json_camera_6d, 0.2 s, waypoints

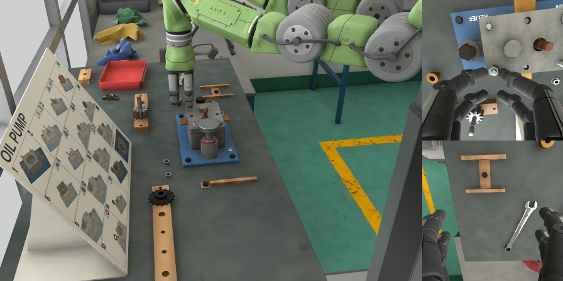R -11 -273 1339, 2 84 54, -99 9 -10, 126, tips 18 -74 147, 18 74 146, -18 74 147, -18 -75 147. L -72 -104 1119, 2 84 55, 0 55 -84, 13, tips 18 15 147, 18 -15 147, -18 -14 147, -18 15 146. Base. Camera 606, -2 -84 -54
{"right": {"position": [-0.011, -0.273, 1.339], "rotation": [0.133, 0.535, -0.834, -0.991, 0.088, -0.102], "gripper": 0.126, "thumb": [0.018, -0.074, 0.147], "index": [0.018, 0.074, 0.146], "middle": [-0.018, 0.074, 0.147], "ring": [-0.018, -0.075, 0.147]}, "left": {"position": [-0.072, -0.104, 1.119], "rotation": [1.000, -0.013, -0.010, -0.001, 0.545, -0.838], "gripper": 0.013, "thumb": [0.018, 0.015, 0.147], "index": [0.018, -0.015, 0.147], "middle": [-0.018, -0.014, 0.147], "ring": [-0.018, 0.015, 0.146]}, "base": [0.000, 0.000, 0.000]}

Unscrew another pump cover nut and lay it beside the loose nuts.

{"right": {"position": [-0.010, -0.272, 1.339], "rotation": [0.133, 0.534, -0.835, -0.991, 0.087, -0.102], "gripper": 0.126, "thumb": [0.018, -0.074, 0.146], "index": [0.018, 0.074, 0.147], "middle": [-0.018, 0.074, 0.147], "ring": [-0.018, -0.074, 0.147]}, "left": {"position": [-0.068, -0.109, 1.125], "rotation": [0.870, 0.254, -0.424, -0.493, 0.481, -0.725], "gripper": 0.007, "thumb": [0.018, 0.013, 0.147], "index": [0.018, -0.012, 0.147], "middle": [-0.018, -0.013, 0.147], "ring": [-0.018, 0.014, 0.146]}, "base": [0.000, 0.000, 0.000]}
